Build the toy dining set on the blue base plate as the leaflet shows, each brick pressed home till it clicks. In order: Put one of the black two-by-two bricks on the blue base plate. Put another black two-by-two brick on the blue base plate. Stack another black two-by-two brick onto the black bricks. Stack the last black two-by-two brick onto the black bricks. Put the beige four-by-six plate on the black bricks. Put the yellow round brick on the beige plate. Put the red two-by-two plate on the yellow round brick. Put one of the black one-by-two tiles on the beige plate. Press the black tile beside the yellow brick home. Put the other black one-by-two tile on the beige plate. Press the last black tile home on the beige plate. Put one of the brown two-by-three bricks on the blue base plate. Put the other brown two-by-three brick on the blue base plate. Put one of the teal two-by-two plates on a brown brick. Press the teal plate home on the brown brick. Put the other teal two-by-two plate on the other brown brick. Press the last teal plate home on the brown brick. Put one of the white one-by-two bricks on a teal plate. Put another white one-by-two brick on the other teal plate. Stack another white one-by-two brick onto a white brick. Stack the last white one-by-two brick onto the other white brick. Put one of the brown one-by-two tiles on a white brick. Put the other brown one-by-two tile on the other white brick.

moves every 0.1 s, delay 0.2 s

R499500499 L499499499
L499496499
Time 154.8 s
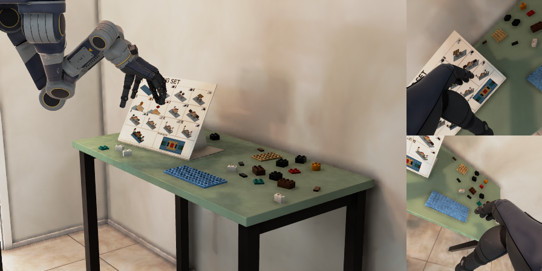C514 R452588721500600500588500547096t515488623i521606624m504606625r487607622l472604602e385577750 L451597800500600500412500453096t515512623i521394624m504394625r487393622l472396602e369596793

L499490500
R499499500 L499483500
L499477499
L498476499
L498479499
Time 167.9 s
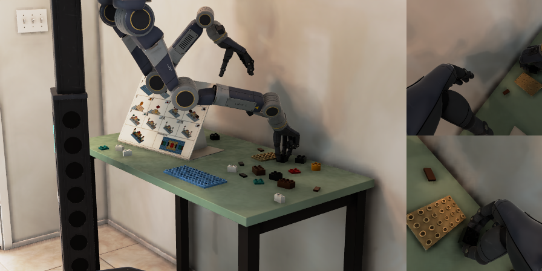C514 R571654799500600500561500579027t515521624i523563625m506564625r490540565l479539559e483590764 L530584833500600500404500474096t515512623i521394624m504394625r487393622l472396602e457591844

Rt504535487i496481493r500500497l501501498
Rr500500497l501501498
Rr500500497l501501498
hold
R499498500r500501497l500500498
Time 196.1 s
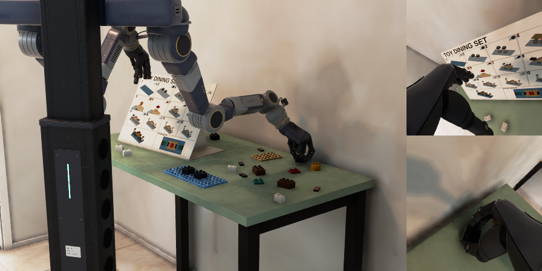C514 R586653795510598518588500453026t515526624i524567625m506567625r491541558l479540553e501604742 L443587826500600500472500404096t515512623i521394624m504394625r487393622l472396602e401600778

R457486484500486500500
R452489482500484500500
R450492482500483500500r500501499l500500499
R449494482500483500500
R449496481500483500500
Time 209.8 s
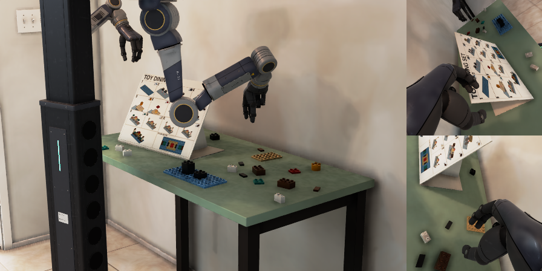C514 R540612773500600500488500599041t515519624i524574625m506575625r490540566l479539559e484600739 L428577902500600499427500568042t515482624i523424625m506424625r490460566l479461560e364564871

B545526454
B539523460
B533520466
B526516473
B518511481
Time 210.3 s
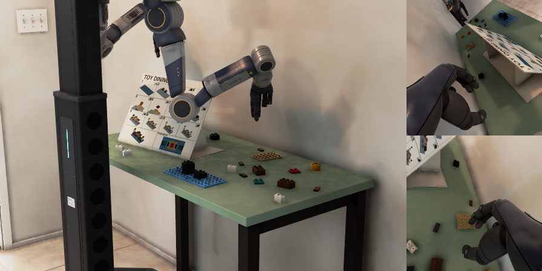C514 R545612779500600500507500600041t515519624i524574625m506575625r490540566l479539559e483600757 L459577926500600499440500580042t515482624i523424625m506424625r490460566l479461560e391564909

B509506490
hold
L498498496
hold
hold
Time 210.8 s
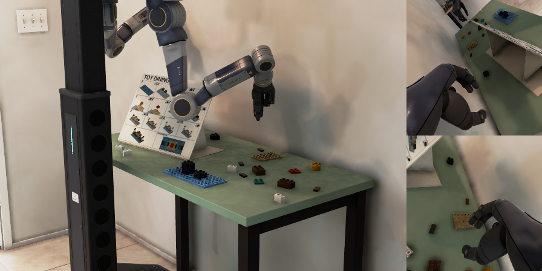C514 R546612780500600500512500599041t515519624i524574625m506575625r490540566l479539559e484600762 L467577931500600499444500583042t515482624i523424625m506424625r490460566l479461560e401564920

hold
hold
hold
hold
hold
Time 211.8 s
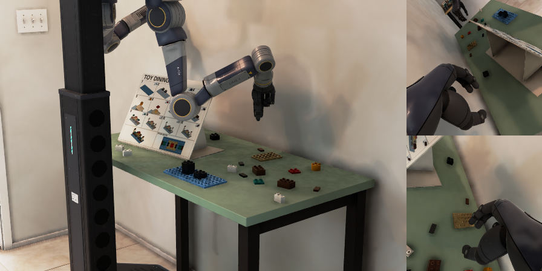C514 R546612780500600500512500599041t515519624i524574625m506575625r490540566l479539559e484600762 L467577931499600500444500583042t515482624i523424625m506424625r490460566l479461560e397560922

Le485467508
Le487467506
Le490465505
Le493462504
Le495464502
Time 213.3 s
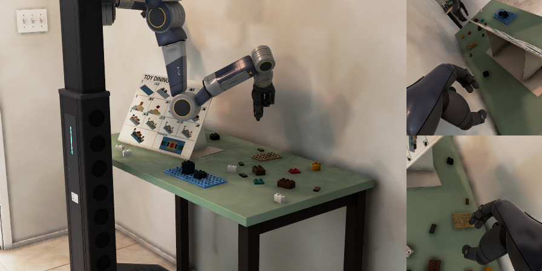C514 R546612780500600500512500599041t515519624i524574625m506575625r490540566l479539559e484600762 L467577931500600500444500583042t515482624i523424625m506424625r490460566l479461560e386515927

L526499469503503497500e514495502
L527500465504506496500e517499503
L528501464503507494500e518502503
L528503464503507493500e519504503
L527506465504508492500e521506503
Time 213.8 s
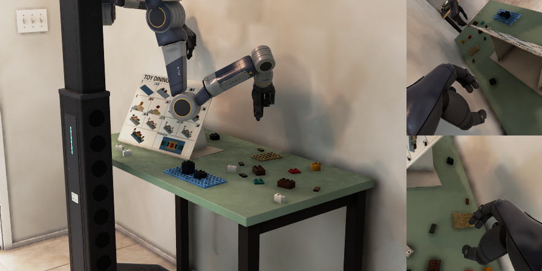C514 R546612780500600500512500599041t515519624i524574625m506575625r490540566l479539559e484600762 L481577915505600503451500587042t515482624i523424625m506424625r490460566l479461560e392514928

L526510466503508492500e522508503
L526514467503506494500e525509502
L525520469502504496500e527511501
L523525472e528514500
L520530476e527516499
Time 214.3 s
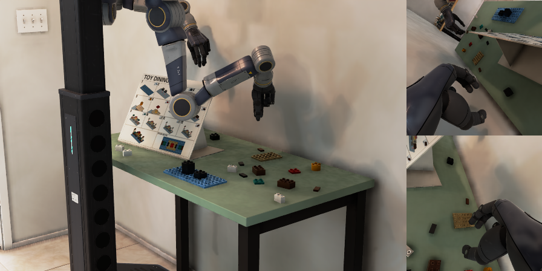C514 R546612780500600500512500599041t515519624i524574625m506575625r490540566l479539559e484600762 L498585895518598508463500593042t515482624i523424625m506424625r490460566l479461560e408519929

L516535480500500499500e524518498
Re502502500 L513539483e522521497
L510541486e519523496
L508541490e517526495
L506542492e514528494
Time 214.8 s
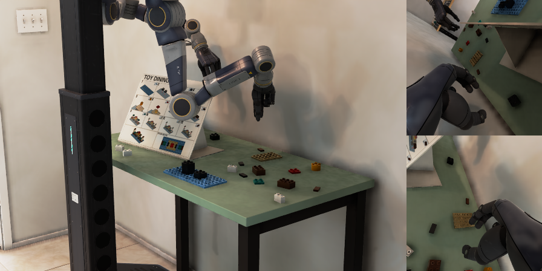C514 R546612780499600500512500599041t515519624i524574625m506575625r490540566l479539559e484600763 L507603885519598508463500593042t515482624i523424625m506424625r490460566l479461560e419527928

L504544493e511530493
L503544495e509531492
L501544496e507531491
L501543497e507531489
L500542498e506530488
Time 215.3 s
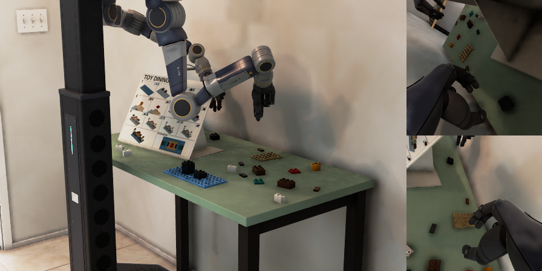C514 R546612780500600500512500599041t515519624i524574625m506575625r490540566l479539559e484600762 L510628881519598508463500593042t515482624i523424625m506424625r490460566l479461560e427542924

L499538498
L499528499
L500517500
L499508500
hold
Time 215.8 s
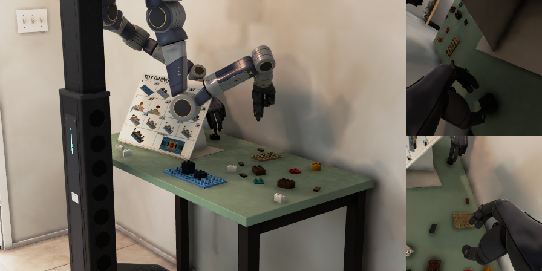C514 R546612780500600500512500599041t515519624i524574625m506575625r490540566l479539559e484600762 L511648880519598508463500593042t515482624i523424625m506424625r490460566l479461560e429558918

hold
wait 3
L500499501
hold
hold
hold
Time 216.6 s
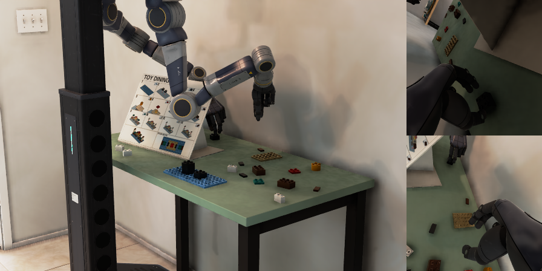C514 R546612780500600500512500599041t515519624i524574625m506575625r490540566l479539559e484600762 L511649880520598508463500593042t515482624i523424625m506424625r490460566l479461560e429560917

L499504500
L499508500
L499510500
L499510500t500498500i500503500m500502500
L499507500t500492499m500503500r500500499l500500499
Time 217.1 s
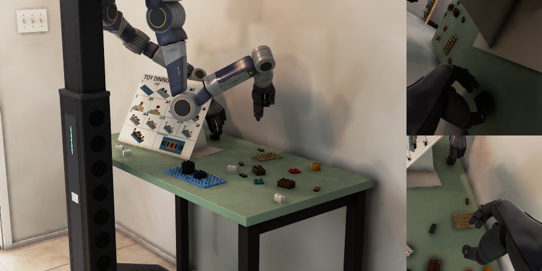C514 R546612780500600500512500599041t515519624i524574625m506575625r490540566l479539559e484600762 L511651880520598508463500593042t515482624i523424625m506424625r490460566l479461560e429561916

L500503500t500498500
L500501500t501490499i500504500m500504499
L499500499t500503501i500500501m500500501
Le503497500
Lt499503501i500505500m501504501
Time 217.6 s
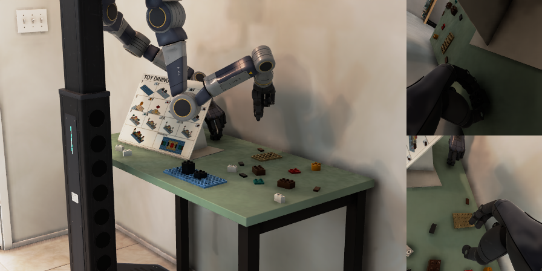C514 R546612780500600500512500599041t515519624i524574625m506575625r490540566l479539559e484600762 L511654881519598508463500593031t516474624i523429625m506429624r490460566l479461559e430564914

hold
Lt500499500i500507500m500506500
Li500505500m500506500
Li500506500m500506500
Lt501492499i500503499m500503499
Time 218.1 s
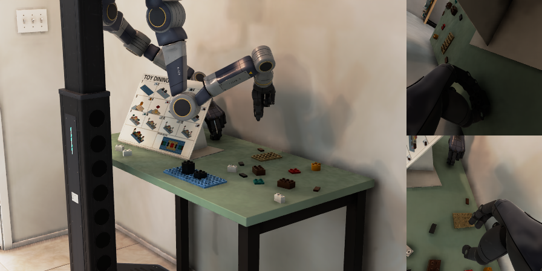C514 R546612780499600500512500599041t515519624i524574625m506575625r490540566l479539559e484600762 L511654880520598508463500593030t515478625i523434626m506433626r490460566l479461559e430563915

Lt502477494i499508497m499507496r500500498l500500498
Lt503464488i498513495m499513493r500500497
Lt504463486i498517494m499516492l501499497
Li497519493m499517492r500500497
Lr500500497l501499498
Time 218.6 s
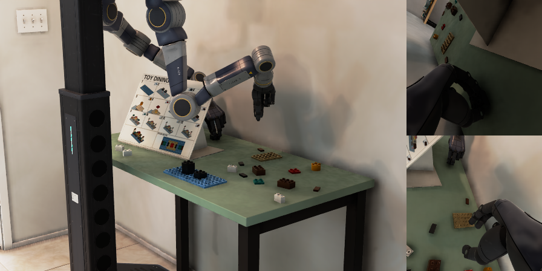C514 R546612780499600500512500599041t515519624i524574625m506575625r490540566l479539559e484600762 L511654880520598508463500593026t515476624i524435625m506435625r490460563l478461557e430563915

Ll500500498
Lr500500497l500500498
L499495500
L499488500t503465486r500499497l500499498
L499477500
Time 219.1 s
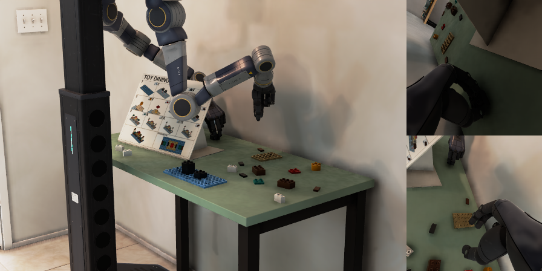C514 R546612780500600500512500599041t515519624i524574625m506575625r490540566l479539559e484600762 L511654880520598508463500593025t515475624i523435625m506435625r491460559l479460554e430563915

L499465500
L499456499r499499499l500499498e499469515
L499452498e500464514
L499451498e500465511
L499450498t503465487r500498499e498467509
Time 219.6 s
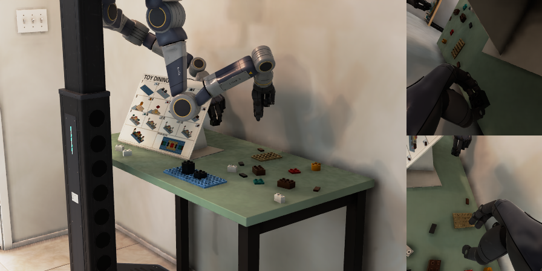C514 R546612780499600500512500599041t515519624i524574625m506575625r490540566l479539559e484600762 L511637880520598508463500593025t515475624i523435625m506435625r490459557l478458551e429553920

L499450496e497468507
L500450495e497469505
L500451494e498469503
Re499499500 L500451492e500470501
L500451489e501471499
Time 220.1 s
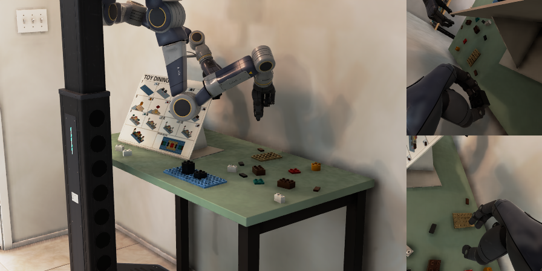C514 R546612780499600500512500599041t515519624i524574625m506575625r490540566l479539559e484600762 L511606878520598508463500593025t515475624i523435625m506435625r490457556l478458550e427529926

L501452486e502470497
L501456482e505472495
L502461477e508475493
L502472475e511481492
L501485476e511488493
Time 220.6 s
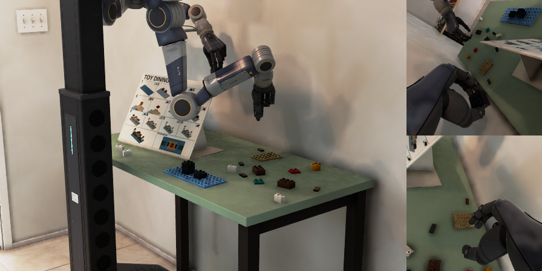C514 R546612780500600500512500599041t515519624i524574625m506575625r490540566l479539559e484600762 L512583871520598508463500593025t515475624i523435625m506435625r490457556l478458550e427516925

L501493482e509494495
Le506499497
hold
hold
L498499500
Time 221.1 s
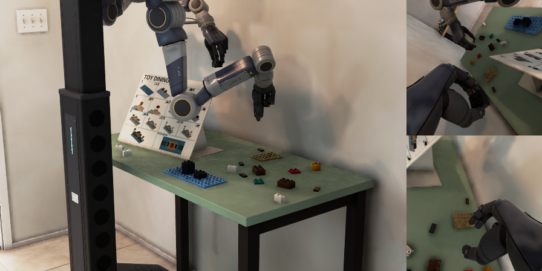C514 R547612780499600500512500599041t515519624i524574625m506575625r490540566l479539559e484600762 L513577862519598508463500593025t515475624i523435625m506435625r490457556l478458550e431509921

B498499502
B493495508
B485489516
B476483525
B469478533
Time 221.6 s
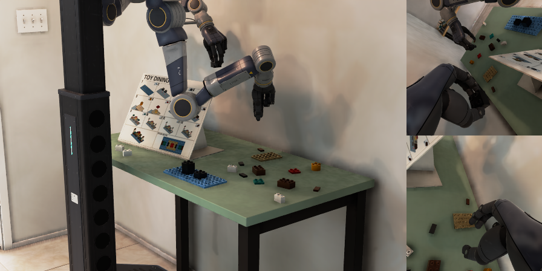C514 R546612780499600500510500600041t515519624i524574625m506575625r490540566l479539559e484600762 L511577862519598508461500592025t515475624i523435625m506435625r490457556l478458550e430509920

B463473540
Lt502465486m500517493 B458468545
B454465550
B451463554
B449461557
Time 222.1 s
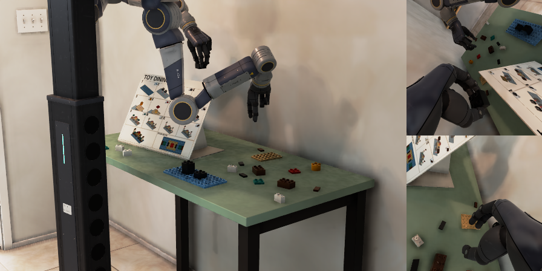C514 R542612774500600500495500600041t515519624i524574625m506575625r490540566l479539559e483600749 L495577850518598511448500586025t514475624i523435625m506435625r490457556l478458550e408508899

B448459558
B448459558
B449461557
B451463554
B454465550
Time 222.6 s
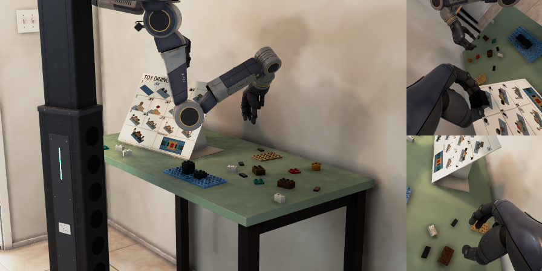C514 R538612766500600500473500596041t515519624i524574625m506575625r490540566l479539559e487600728 L476577829515598515431500572025t513475624i523435625m507434626r490457556l478458550e381509858

B459469546
Lt505466487 B464473540
B470478533
B477483525
B485489517
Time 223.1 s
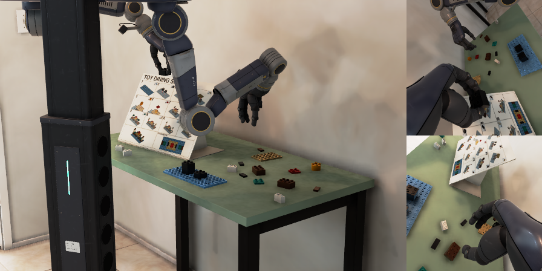C514 R537612759499600500456500590041t515519624i524574625m506575625r490540566l479539559e493600712 L465577810512598517419500558025t513475624i523435625m507434626r490457556l478458550e364509820

B492495508
hold
hold
hold
hold
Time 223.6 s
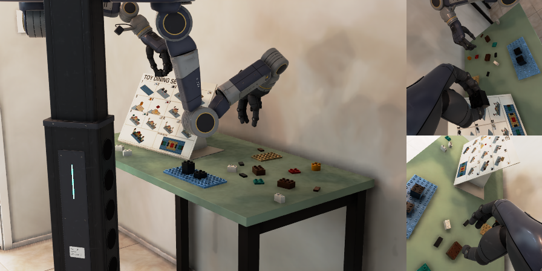C514 R537612758500600500452500588041t515519624i524574625m506575625r490540566l479539559e496600707 L462577805512598518416500555025t513475624i523435625m507434626r490457556l478458550e361509807

hold
hold
Lt506465487
hold
hold
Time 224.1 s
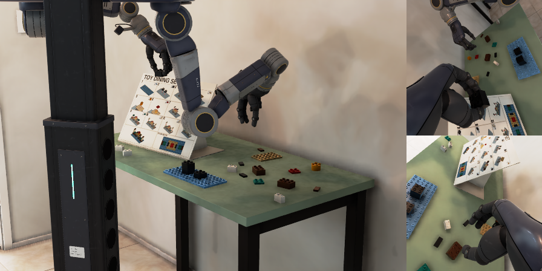C514 R537612757499600500452500588041t515519624i524574625m506575625r490540566l479539559e496600707 L462577805512598518416500555025t514475624i523435625m507434626r490457556l478458550e361509808

hold
R499502499 L499502499
R499509499e500509500 L499509499e500510500
R499517499e501518500 L499517499e500519500
R499522499e500522500 L499522499e501524501
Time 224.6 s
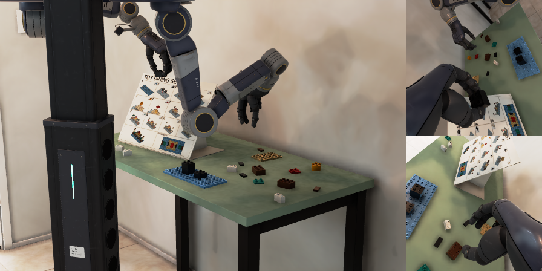C514 R537613758500600500452500588041t515519624i524574625m506575625r490540566l479539559e495600707 L462578806512598518416500555025t515475624i523435625m507435626r490457556l478458550e361509808

R500524499e499521500 L499524499e501524501
R500523499e499520500 L499523499e501523501
R499518499e501519500 L499518499e501520500
R499511499e504519501 L499512499e500516499
hold
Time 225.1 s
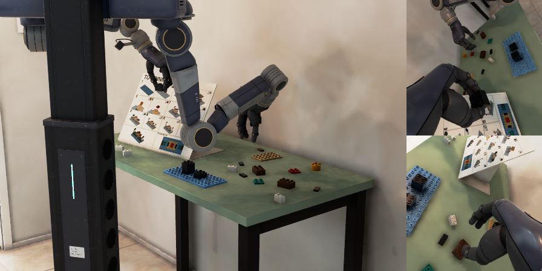C514 R537626758499600500452500588041t515519624i524574625m506575625r490540566l479539559e495611707 L462591806512598517416500555025t515475624i523435625m507435626r490457556l478458550e361521808

hold
hold
R499501499
hold
Le499506501
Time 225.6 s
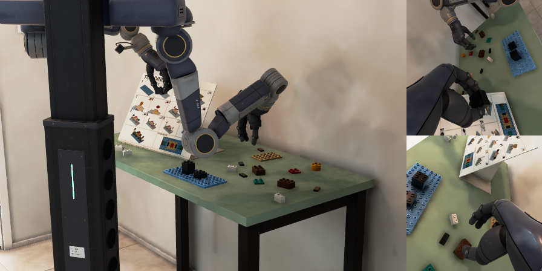C514 R537628757500600500452500588041t515519624i524574625m506575625r490540566l479539559e496616707 L462593805512598517416500555025t515475624i523435625m507435626r490457556l478458550e361524807

Le497521504
Le496537506
L499500499e497543505
Le499543503
Le502544500
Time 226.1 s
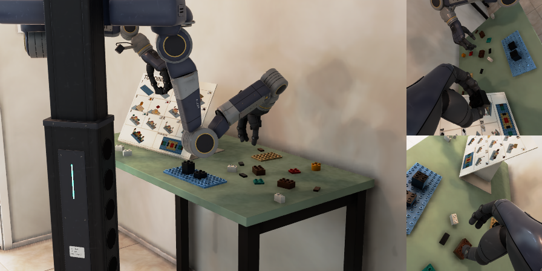C514 R537628757499600500452500588041t515519624i524574625m506575625r490540566l479539559e496616707 L462593805512598517416500555025t515475624i523435625m507435626r490457556l478458550e359533809

Le505546498
Le509544496
Le511545493
Le515543491
Le518540489
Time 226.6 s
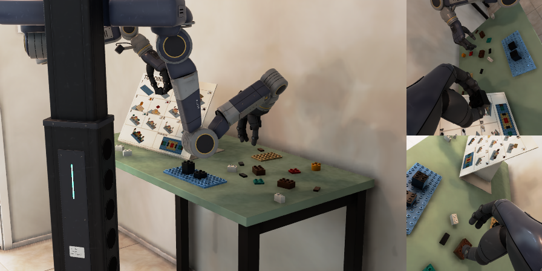C514 R537628757499600500452500588041t515519624i524574625m506575625r490540566l479539559e496616707 L462593805512598517416500555025t515475624i523435625m507435626r490457556l478458550e361558808

L499499499t503465487e521537487
Le523534486
Le525532484
Le526529483
Le527525482
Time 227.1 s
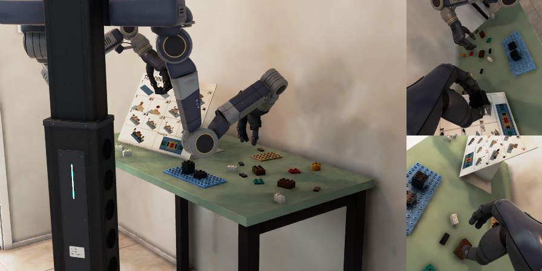C514 R537628757499600500452500588041t515519624i524574625m506575625r490540566l479539559e496616707 L462593805512598517416500555025t514475624i523435625m507435626r490457556l478458550e371580802

Le527521482
Le527518482
Le523514484
hold
hold
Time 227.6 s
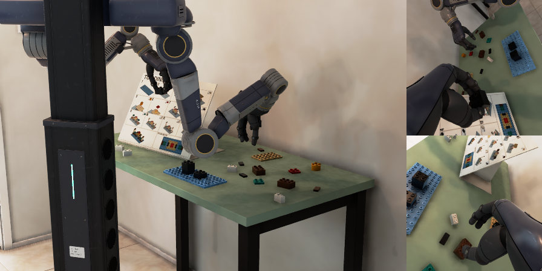C514 R537628757499600500452500588041t515519624i524574625m506575625r490540566l479539559e496616707 L462593805512598517416500555025t514475624i523435625m507435626r490457556l478458550e386594791

hold
L500493498
L503488493500501500500
L510491480500503500500
L518497467500504500500
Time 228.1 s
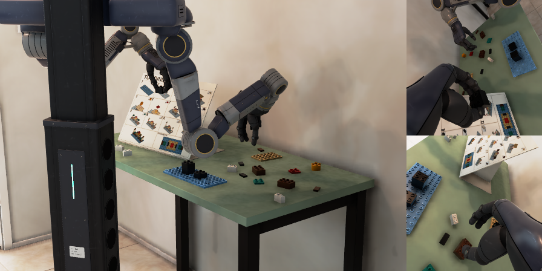C514 R537628758499600500452500588041t515519624i524574625m506575625r490540566l479539559e496616707 L462591805512598518417500555025t514475624i523435625m507435626r490457556l478458550e389595790

L522502460500505500500
L523506458500506500500
L523510458499507500500
L523514458499507500500
L522517460500506500500
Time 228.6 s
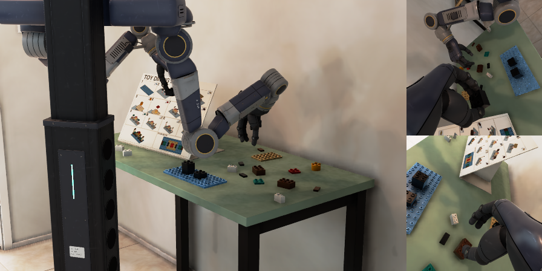C514 R537628757499600500452500588041t515519624i524574625m506575625r490540566l479539559e496616707 L474591786513598516422500563025t514475624i523435625m507435626r490457556l478458550e396595788

L521520461500505500500
L520524463499505500500
L519529465499505500500
L517533468500505500500
L515536471500504499500
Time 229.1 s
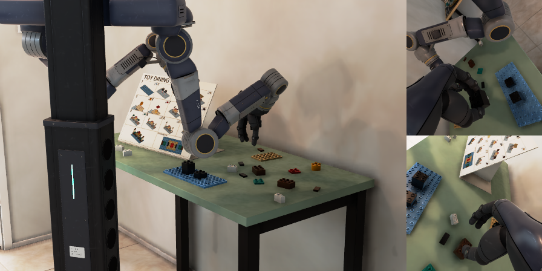C514 R537628757499600500452500588041t515519624i524574625m506575625r490540566l479539559e496616707 L486603764513598514430499571025t514475624i523435625m507435626r490457556l478458550e403598780

L513539475500504499500
L511542479500503500500
L508545484500502500500
L505545488500502499500
L503541492
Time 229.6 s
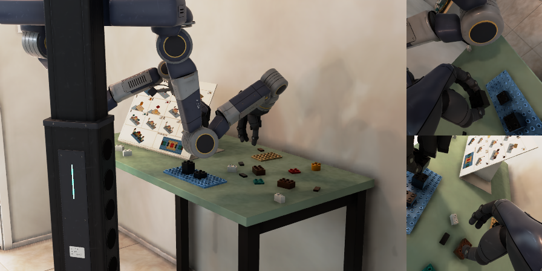C514 R537628757499600500452500588041t515519624i524574625m506575625r490540566l479539559e496616707 L495628749513598513435499576025t514475624i523435625m507435626r490457556l478458550e403605770

L501535496t505465487i499518494m498518492
L499525498
L499515499
L499507500
hold
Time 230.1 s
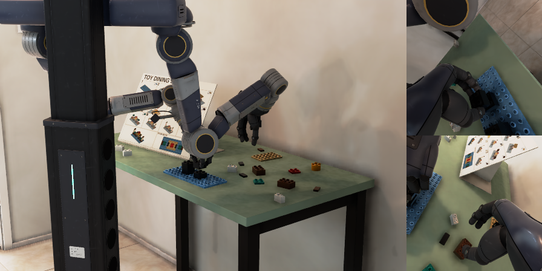C514 R537628757499600500452500588041t515519624i524574625m506575625r490540566l479539559e496616707 L496645747514598512436499577025t515475624i525435626m505435625r490457556l478458550e399609766

hold
L499500499
L499501499499500499500
L499502499
L499503500500500499500
L499504499
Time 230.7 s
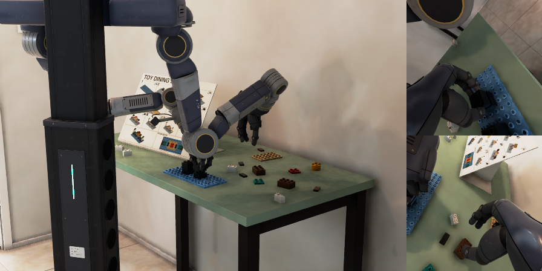C514 R537628757499600500452500588041t515519624i524574625m506575625r490540566l479539559e496616707 L496646747515598512436500577025t515476624i525435626m505435625r490457556l478458550e399609765

L499505499
L499507499
L499508499
L499507499
hold
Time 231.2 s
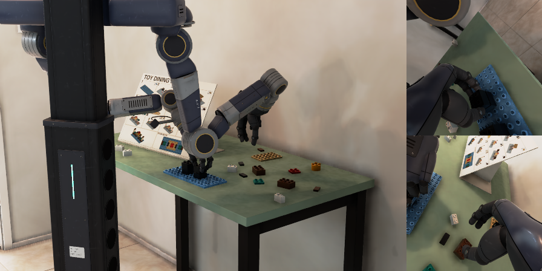C514 R537628757500600500452500588041t515519624i524574625m506575625r490540566l479539559e496616707 L496648747516598512436501577025t515476624i525436625m505435625r490457556l478458550e398609765

L499503499
L498500499
L499500499
L499500499
hold
hold
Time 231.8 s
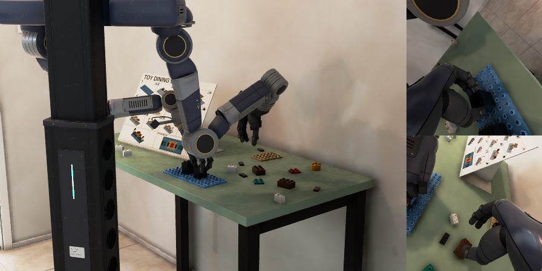C514 R537628757499600500452500588041t515519624i524574625m506575625r490540566l479539559e496616707 L496648747516598512436501577025t515476624i525436625m505435625r490457556l478458550e398610765

Ri500501500
Rt500497501i499505501m500496498
Rt500488502i497515502m499483488
Rt500477501i495521501m499471468 Lt503465486i496518493m501517492
Rt500474498i494524497m500476459
Rt500481497i494516496m501488465
Rm501498485
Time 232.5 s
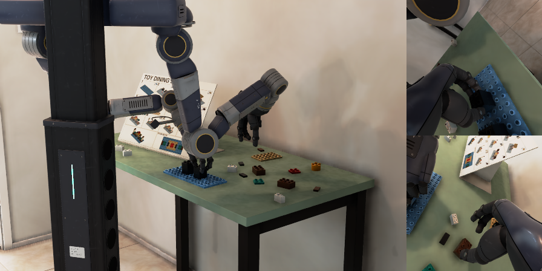C514 R537628757499600500452500588051t515506626i521589627m505555610r490540566l479539559e496616707 L496648747516598512436501577025t515476624i524436625m505435625r490457556l478458550e398610765

Ri498503499m501499494
Rm500500497
hold
Rm500500498
hold
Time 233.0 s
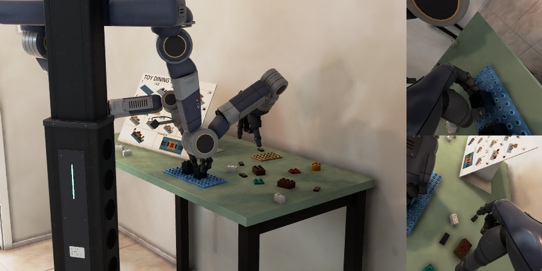C514 R537628757499600500452500588072t515488623i515606623m506543576r490540566l479539559e496616707 L496648747516598512436501577025t515476624i523436625m507435625r490457556l478458550e398610764

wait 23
R501498504t500509502i500490502 Lt502473491i499514495m499513495
R503497508501500500500t500516501i500483499 Lt501490498i500505499m500504499
R504497511t500515499i500484496 Lt500501500i500499500m500499500
R506497514501500501500t500511495i500487488 Lt500502500i499498500m500498500
R508498519502500501500t500509489i501488484 Lt500503500i499497500m500497500
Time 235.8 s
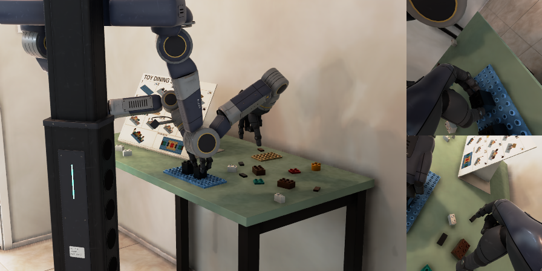C514 R538628759499600500452499588058t515496625i515595625m506543574r490540566l479539559e497616708 L496648747516598512436501577026t515476624i524435625m507435626r490457556l478458550e398610764

R509499522502500501500t501511484i501489488 L499498500t500503500i499496500m500496500
R510501524502500501500t501510487i501490494 L499491500t500505500i500492500m500492500r500502504l500502504
R511503526503499500500t501512492i500497499 L497482501500499500500t500503500m500494500r500501503l500501503
R512504526503499500500t500507498i500498500 L487475506500495500500t500501500i501496500r500502507l501502505
R512504526503500501500t500503499i501494499m500500499r500500499l500500499 L476472513499491501500t500499500r500501504l500501502
